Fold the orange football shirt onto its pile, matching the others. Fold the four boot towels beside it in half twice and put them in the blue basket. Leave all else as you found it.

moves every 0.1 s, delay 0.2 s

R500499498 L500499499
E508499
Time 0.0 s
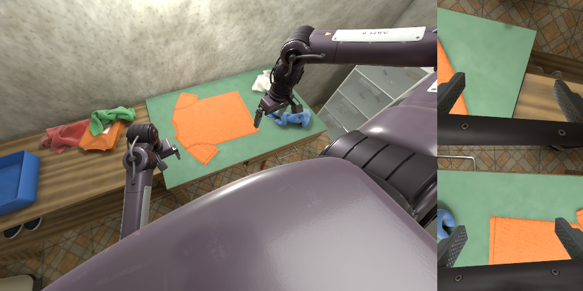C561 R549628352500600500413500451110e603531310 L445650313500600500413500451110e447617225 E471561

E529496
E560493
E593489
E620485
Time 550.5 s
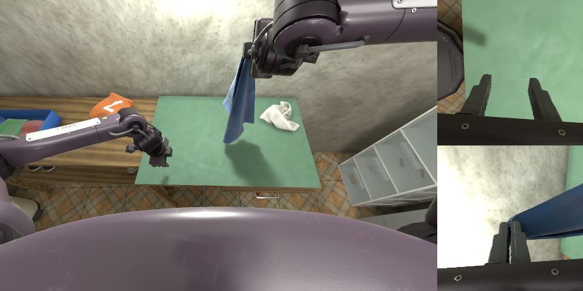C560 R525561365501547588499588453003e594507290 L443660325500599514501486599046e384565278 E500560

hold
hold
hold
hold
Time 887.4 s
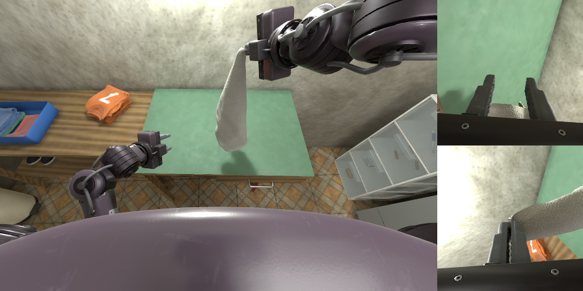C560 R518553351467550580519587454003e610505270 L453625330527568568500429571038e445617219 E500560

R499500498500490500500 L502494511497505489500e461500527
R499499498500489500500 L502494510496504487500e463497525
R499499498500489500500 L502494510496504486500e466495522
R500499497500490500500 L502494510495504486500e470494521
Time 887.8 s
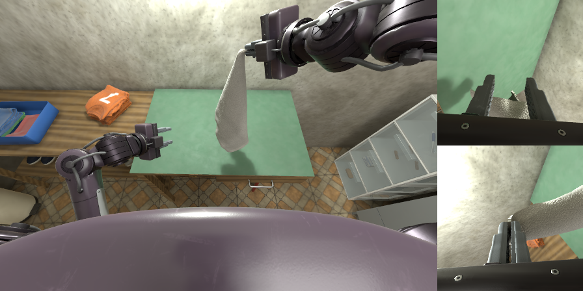C560 R517553350453550573527587458003e617512266 L454623335544565563493433574038e429618230 E500560

R499499497500490499500 L502494509494504486500e473492521
R499499498500489499500 L502495508493504486500e475491519
R499499498500489500500 L502496507493504487500e478491518
R499499497500489500500 L503496506494504488500e480491516
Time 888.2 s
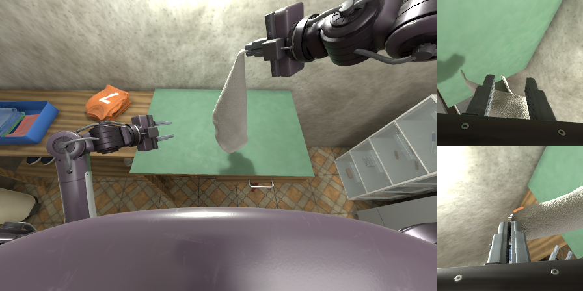C560 R517553350444550566533586462003e620516264 L455621340559560555486441579038e416614239 E500560

R499499497500489500500 L503496504494505488500e482491515
R499499497500489500500 L503497502495506489500e483490513
R500499498500490500500 L503498501496506491500e484489512
R499499498501490500500 L503499501497506492500e484489511
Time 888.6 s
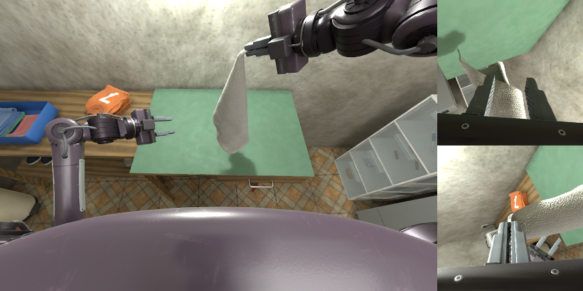C560 R517553349434550555538586467003e621519263 L456619342573552545481452586038e408610245 E500560

R499499498501489500500 L503499500497506493500e484489511
R499499498500489500500 L503499500496506493500e485488512
R500499498500490500500 L503499500496506493500e486488514
R500499498500490500500 L503499500496506493500e488488514
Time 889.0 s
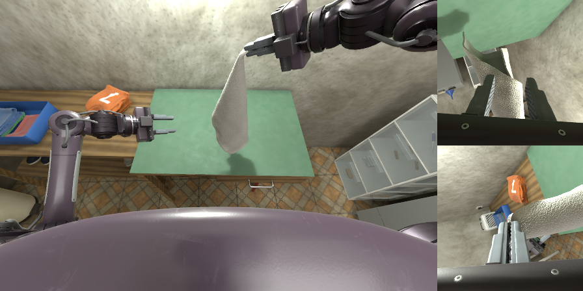C560 R516553349426550544543587475003e622520263 L458619343582545535484460590038e401605249 E500560

R499499498500490500500 L504499499496506494500e489487515
R499499498500491500500 L504499499496506494500e490487515
R500499498500491500500 L503500499496505494500e492488515
R500498499501491500500 L503500499496505494500
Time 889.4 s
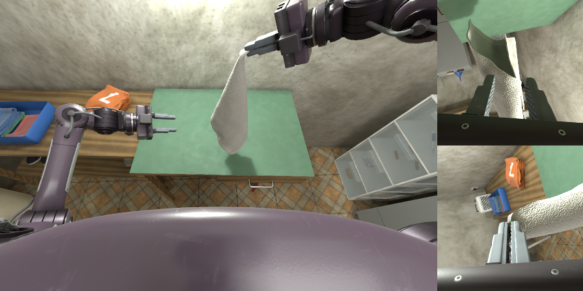C560 R516553349419550531547586481003e621520265 L460619343590537522490468594038e396600254 E500560

R500499498501491500500 L503499499496505495500e498492516
R500499498500491500500 L504499499496505495500
R500499499500492500500 L503499499497504495500e499492515
R499499499501492500500 L503499499497504495500
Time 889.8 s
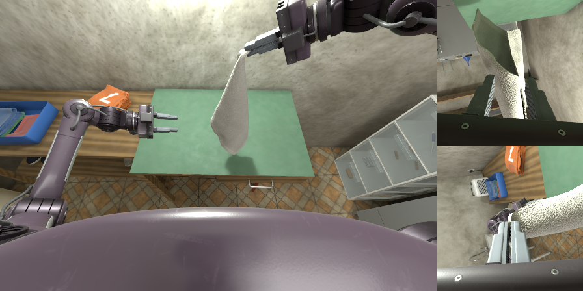C560 R516553349416550520549587488003e619519268 L461619343594531513495475597038e395596260 E500560

R500499498500492500500 L502499499497503495500e500493513
R500499498500493500500 L503499499497503496500
R500499498500494500500 L502499499498503496500e500493511
R500499498500494500500 L503499499499502496500
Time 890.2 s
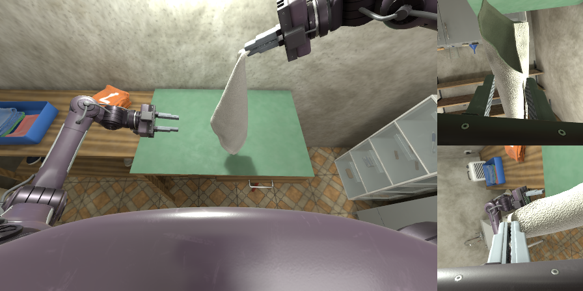C560 R516553349414550510550587494003e617518271 L462619344597524507498480598038e395594265 E500560

R500499499501494500500 L502499499499502497500
R500499499501494500500 L502499498499502497500e501494509
R500499499500495500500 L502499498499501497500
R500499498
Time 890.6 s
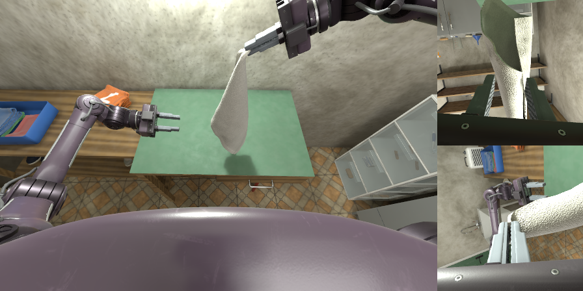C560 R516553349414550502550587499003e615517274 L463619344598519503500482598038e394591268 E500560

L501499499
hold
hold
hold
